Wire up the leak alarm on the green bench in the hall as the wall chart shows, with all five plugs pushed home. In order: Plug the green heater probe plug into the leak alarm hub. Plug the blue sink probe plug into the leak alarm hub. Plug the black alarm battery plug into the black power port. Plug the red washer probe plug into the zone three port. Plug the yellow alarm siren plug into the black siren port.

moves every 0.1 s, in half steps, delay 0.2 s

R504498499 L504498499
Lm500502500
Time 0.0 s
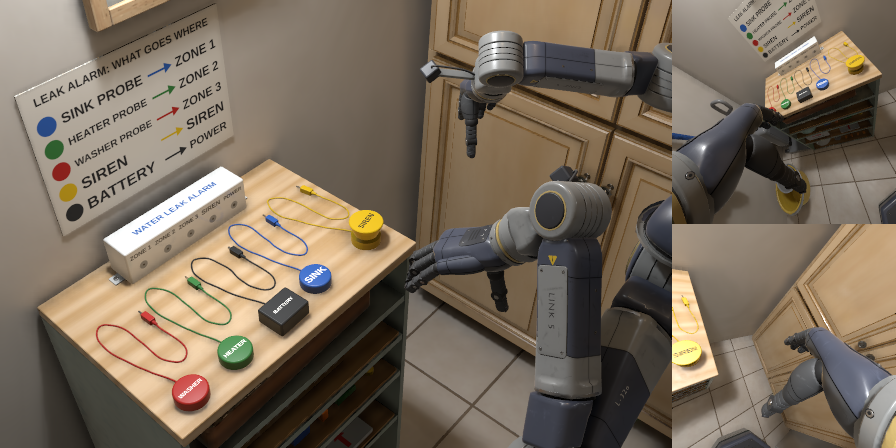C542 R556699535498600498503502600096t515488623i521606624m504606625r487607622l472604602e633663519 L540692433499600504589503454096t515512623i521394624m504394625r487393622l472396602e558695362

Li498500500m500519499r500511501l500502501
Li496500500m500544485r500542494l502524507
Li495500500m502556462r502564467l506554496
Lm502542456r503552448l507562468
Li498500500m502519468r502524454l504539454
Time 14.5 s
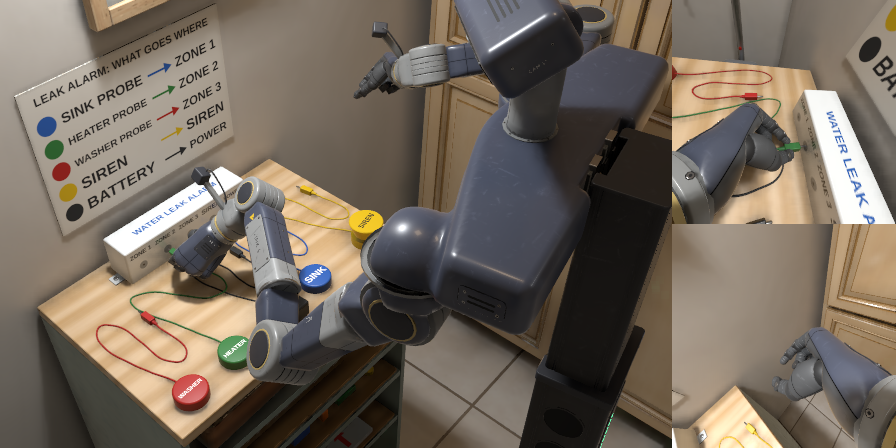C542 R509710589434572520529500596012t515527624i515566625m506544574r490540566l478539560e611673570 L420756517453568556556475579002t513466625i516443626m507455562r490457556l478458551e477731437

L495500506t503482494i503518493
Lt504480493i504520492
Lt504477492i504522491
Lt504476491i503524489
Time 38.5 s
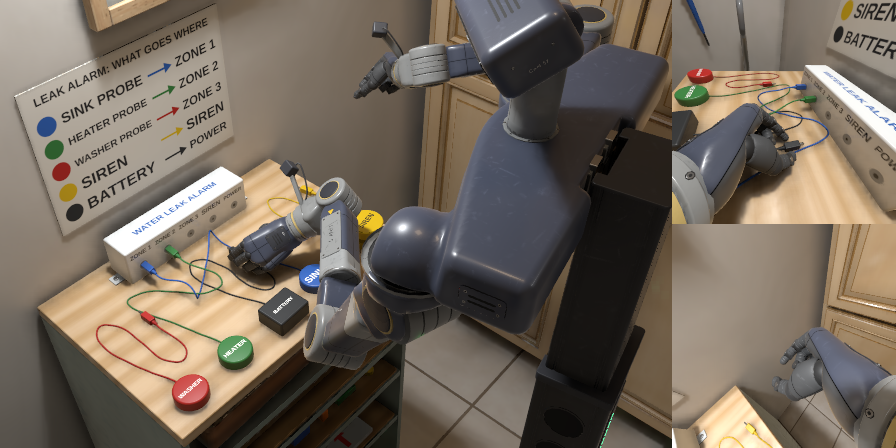C542 R509710589434572520529500596012t515527624i515566625m506544574r490540566l478539560e611673571 L448762525443572540564508577008t516470624i516438626m506457574r490460566l478461559e497737449

Lt499495500
Lt500493498i502509497
Lt500483495i503518493m500500497r500500498l501500498
Lt501477492i504525490r500500497
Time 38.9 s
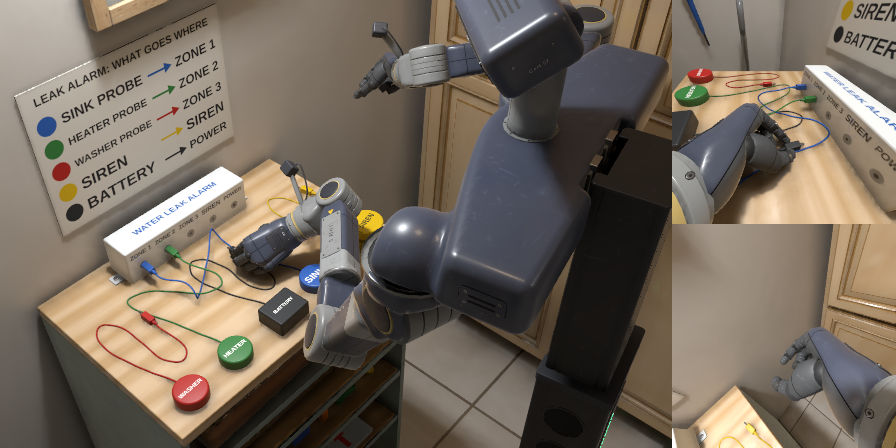C542 R509710589434572520529500596012t515527624i515566625m506544574r490540566l478539560e611673571 L448762525443572540564508577003t516467625i516442627m506457574r490460566l478461559e497737449

Lt501484495i503517494m500500497l501499497
Lt500487496i502514495m500500497r500500497
Lm500500497r500500497l501500498
Lm500500497l500500498
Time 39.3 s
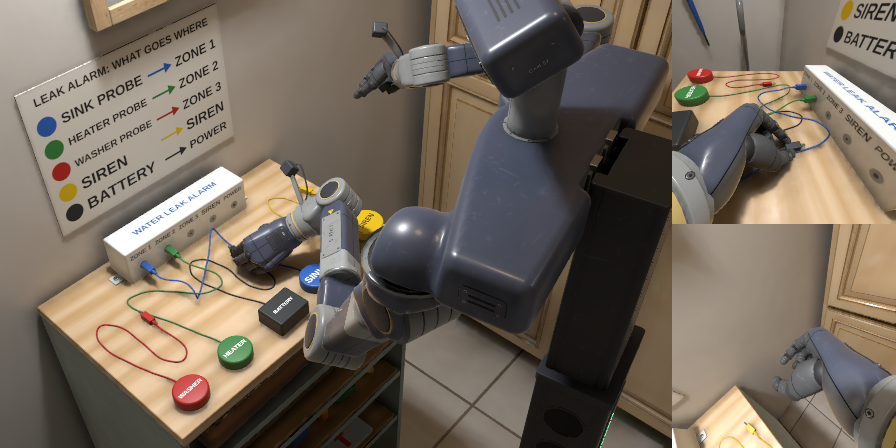C542 R509710589434572520529500596012t515527624i515566625m506544574r490540566l478539560e611673571 L448762525443572540564508577001t516466625i517444627m506457571r490460563l479461557e497737449

Lm500500497r500500497l500500498
hold
L501498497m500500497r500500497l500499498
L502488499
L501478502502500499500m500500497r499499498l500499498
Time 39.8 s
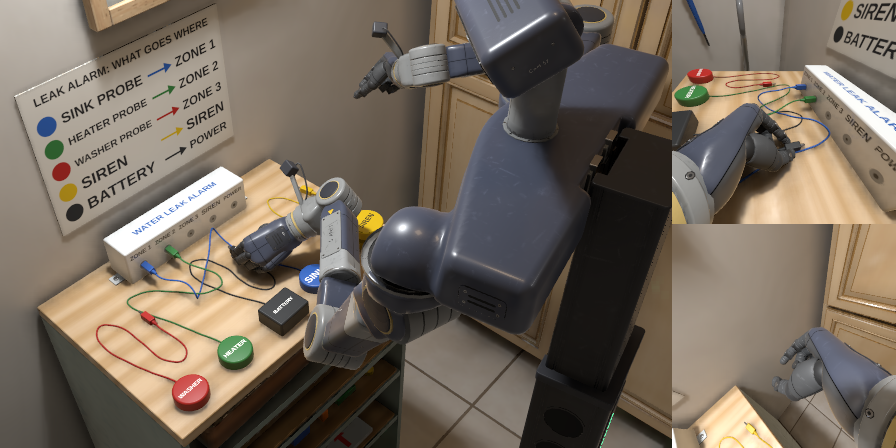C542 R509710589434572520529500596012t515527624i515566625m506544574r490540566l478539560e611673571 L448762525443572540564508577001t516467625i516444626m506456567r491460560l479460554e497737449

L502468510507500495500
L506464520512498489500
L511466536519498482500m500499499r500499499l500499499
L514472551526498477500
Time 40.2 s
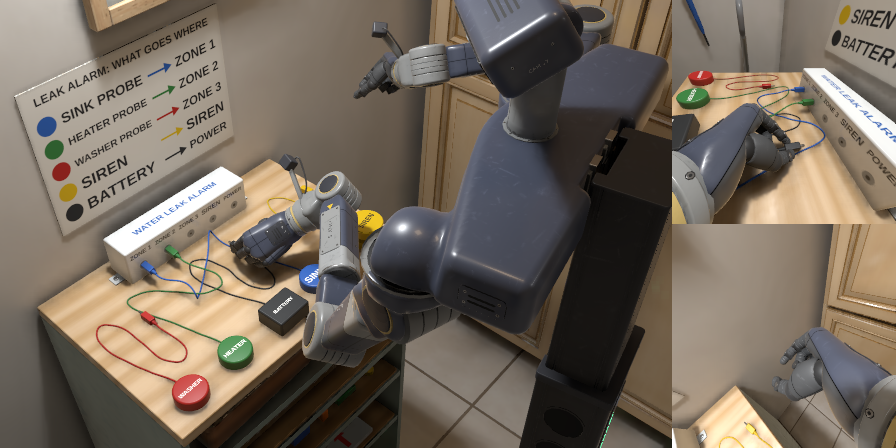C542 R509710589434572520529500596012t515527624i515566625m506544574r490540566l478539560e611673571 L449758526444572541564505577002t515467625i516444626m506456564r490459557l479459552e496736450

L513484561527498476500
L512498562526498477500t502485496i503515495r500498499
L507508549521498481500
L500512532516498484500t502483494i503518493
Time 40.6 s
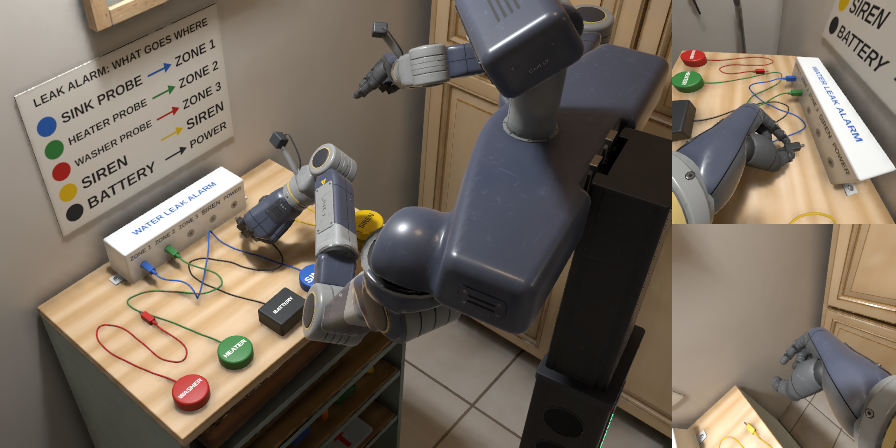C542 R509710589434572520529500596012t515527624i515566625m506544574r490540566l478539560e611673570 L451753538455572553561482577002t515467625i516444626m506455563r490459556l478458551e496731457

L497512517510500490500t502481494i502520492
L496508508508500494500t502487496i502515495
Li502514495
hold
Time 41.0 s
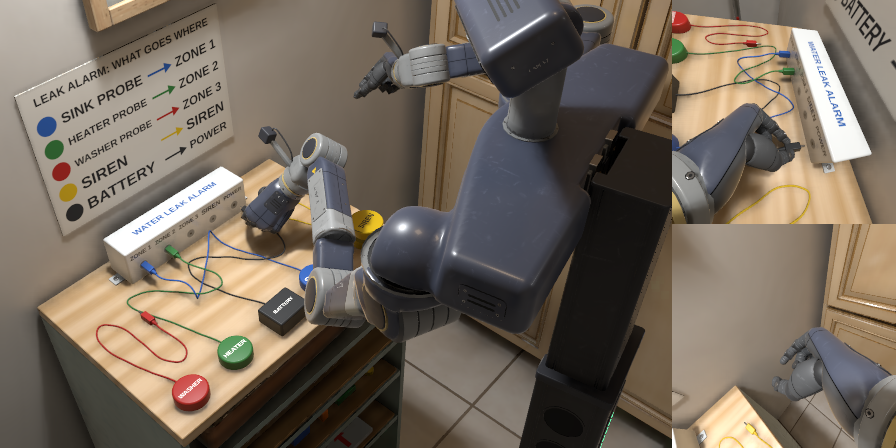C542 R509710589434572520529500596012t515527624i515566625m506544574r490540566l478539560e611673571 L452755547462570561557466575002t514467625i516444626m506455563r490457556l478458551e497728461

L501500497
hold
hold
L493496500
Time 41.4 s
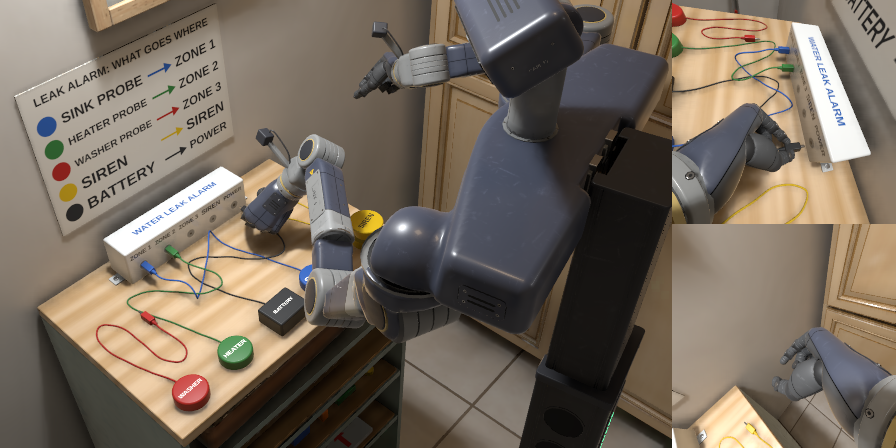C542 R509710589434572520529500596012t515527624i515566625m506544574r490540566l478539560e611673571 L452756547463569562557464574002t514467625i516444626m506455563r490457556l478458551e497728461

L487496502499500498500
L488498504
L491500504
L495498506501502502500
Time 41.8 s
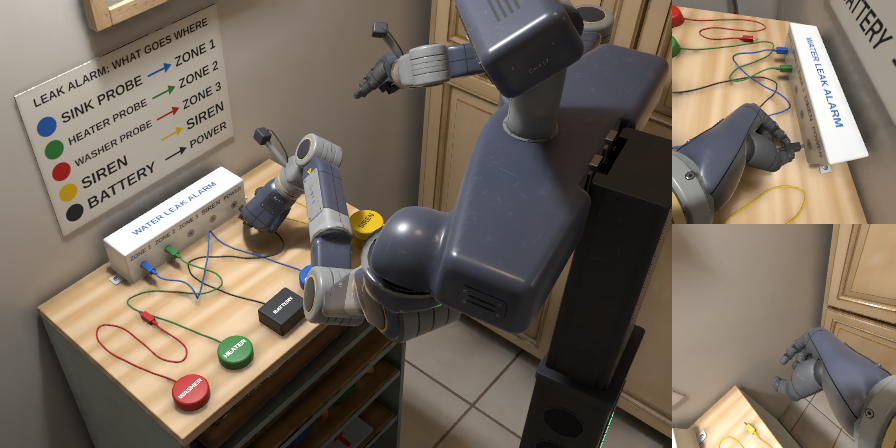C542 R509710589434572520529500596012t515527624i515566625m506544574r490540566l478539560e611673571 L450756548463570562557464574002t514467625i516444626m506455563r490457556l478458551e496727462

L496498505501504502500
L496498505501506502500
L496498505502506503500
L496498505t502484495i503517494
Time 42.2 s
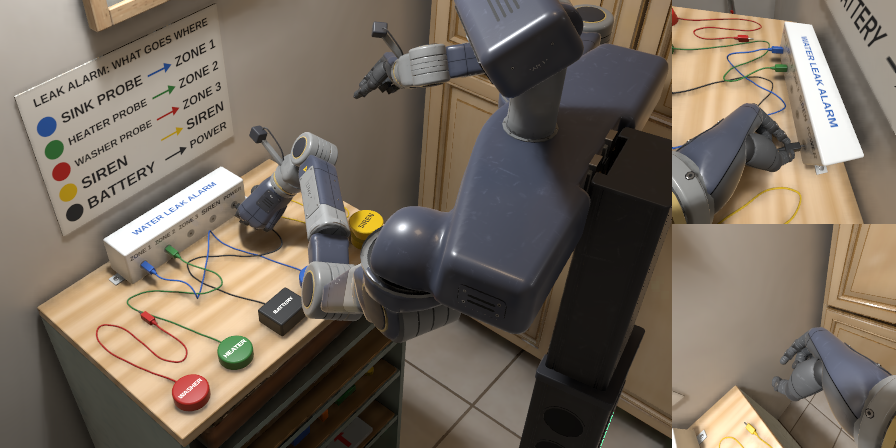C542 R509710589434572520529500596012t515527624i515566625m506544574r490540566l478539560e611673570 L449756549464570562558464574002t514467625i516444626m506455563r490457556l478458551e496726463

Lt503482494i504519493
Lt503479493i504521492
Lt504478492i503524490
Lt505477491i500527487
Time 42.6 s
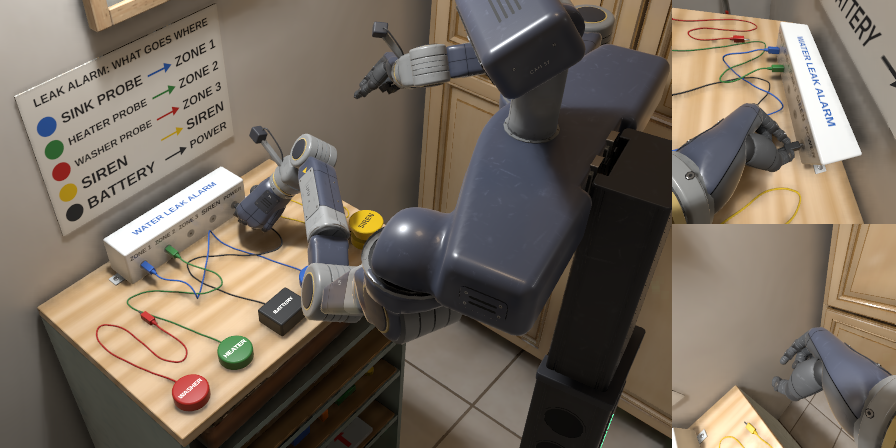C542 R510709589433572520529500596012t515527624i515566625m506544574r490540566l478539560e611673571 L448756550464569563560465572002t514466625i517444627m506455563r490457556l478458551e496726463

Lt507476491
Lt507471488i506532484
L501498504t508460479i508541474
L500496510t509459478i509542473
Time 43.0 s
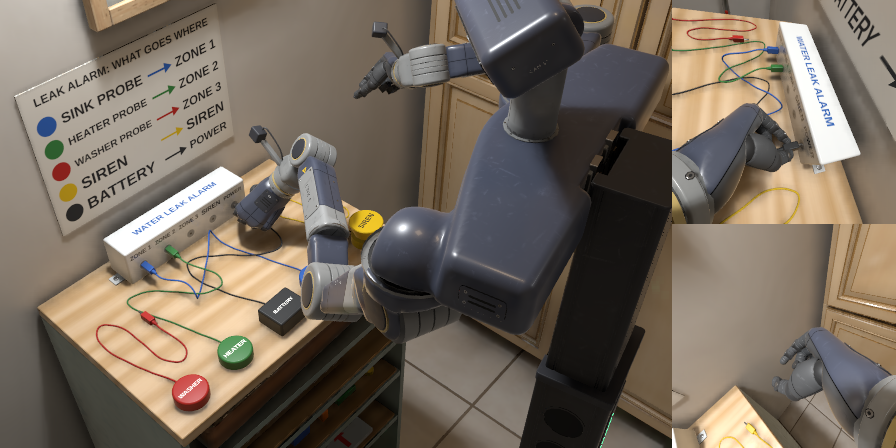C542 R509710589434572520529500596012t515527624i515566625m506544574r490540566l478539560e611673571 L448756550464569563560465572001t513466625i517444627m506455563r490457556l478458551e496726463

L499496513
L497496514
L496498512
L496500512
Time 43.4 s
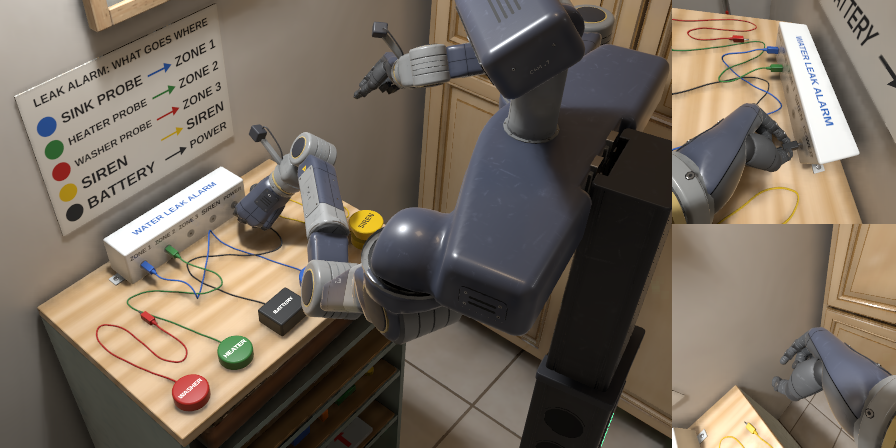C542 R509709589433572520529500596012t515527624i515566625m506544574r490540566l478539560e611673571 L448756551464569563559465572000t513464624i516443627m506455563r490457556l478458551e496725464

L495496513t509463480
L494490512
L492496513t510465481i511546472
L493502515
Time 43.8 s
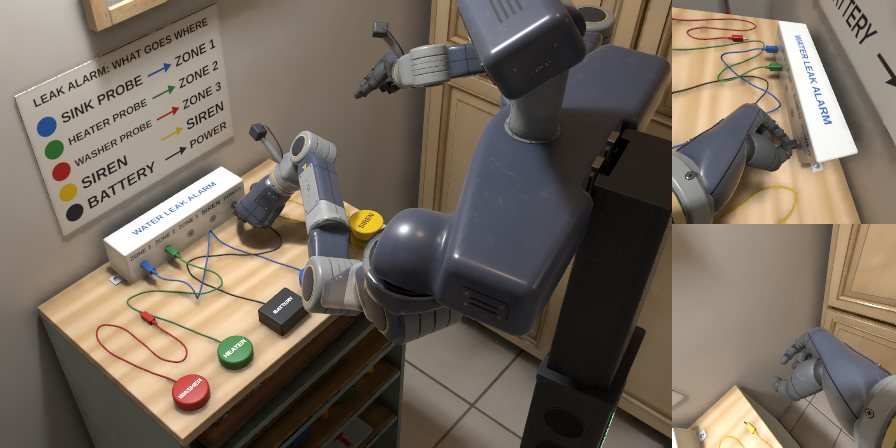C542 R510709589433572520529500596012t515527624i515566625m506544574r490540566l478539560e611673571 L448756551464569563559465573000t513461623i515441627m506455563r490457556l478458551e496724465

L496500515
L496494512
Lt509467482
hold
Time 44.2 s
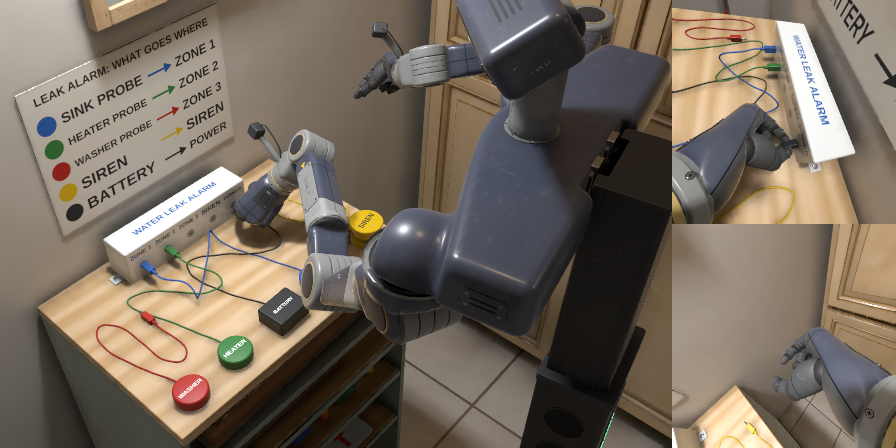C542 R509709589434572520529500596012t515527624i515566625m506544574r490540566l478539560e611673571 L447756552464569562559465573000t513460623i515440627m506455563r490457556l478458551e495723466

L496496512
hold
L497496509
L497498499
L497502492t507475489i508538482
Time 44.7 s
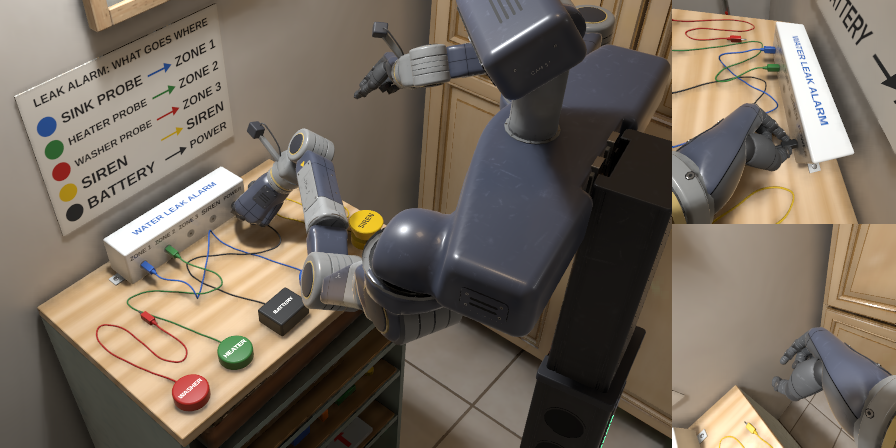C542 R510709589433572520529500596012t515527624i515566625m506544574r490540566l478539560e611673571 L447755552464569562559465573000t513460623i515439627m506455563r490457556l478458551e495723466

L499502491t502491497i502514496
Lt499500500i500498500
Lt499500499i499496500
Lt500501499i500495500
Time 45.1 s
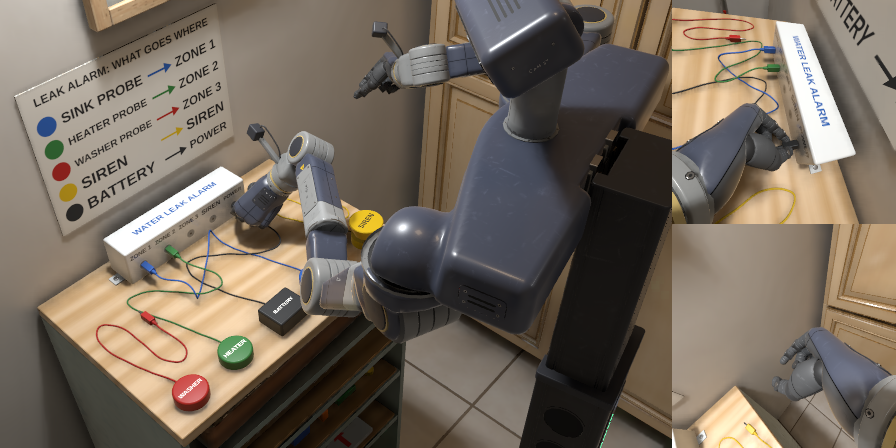C542 R509710589434572520529501596012t515527624i515566625m506544574r490540566l478539560e611673571 L447756551464569563560465572000t514462624i515441627m506455563r490457556l478458551e495725464

Lt500502499i499495500
Lt501510500i500492499m500500502r500502504l501502502
Lt502512501i500496499m500501507l500501503
Li500499498m500501505r500502507l501502506
